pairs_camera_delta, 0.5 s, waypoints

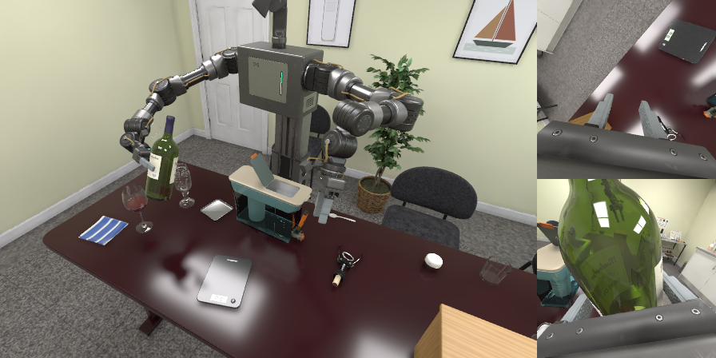R -417 -47 1089, 78 51 -37, -47 9 -88, 98. L 148 105 787, -22 96 19, -10 -21 97, 46. Base. Camera 1722, 2 -82 -57

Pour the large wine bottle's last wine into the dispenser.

R: position x=+0 y=-4 z=+1 rotation rx=-0.3 ry=+0.1 rz=+0.0 grip=-10 | L: position x=+0 y=-3 z=+1 rotation rx=-0.1 ry=+0.0 rz=+0.0
